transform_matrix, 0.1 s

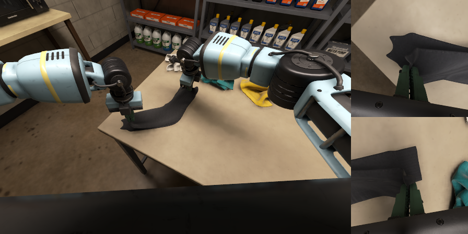R 667 -98 880, 24 -11 -97, 87 -43 26, 4. L 497 159 883, -1 7 -100, 13 -99 -7, 4. Base. Head -3 54. Camera 174 -3 1329, 58 -3 -81, -5 -100 0
right matrix: 0.441 0.866 0.235 0.667 0.898 -0.427 -0.108 -0.098 0.007 0.259 -0.966 0.880; gripper: 0.004
left matrix: 0.991 0.135 -0.009 0.497 0.135 -0.988 0.072 0.159 0.001 -0.073 -0.997 0.883; gripper: 0.004
base: 0.000 0.000 0.000
head: -0.051 0.949

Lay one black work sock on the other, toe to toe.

right matrix: 0.435 0.864 0.254 0.678 0.900 -0.420 -0.114 -0.083 0.008 0.278 -0.961 0.868; gripper: 0.006
left matrix: 0.990 0.138 -0.010 0.505 0.138 -0.987 0.080 0.172 0.001 -0.080 -0.997 0.872; gripper: 0.006
head: -0.051 0.946
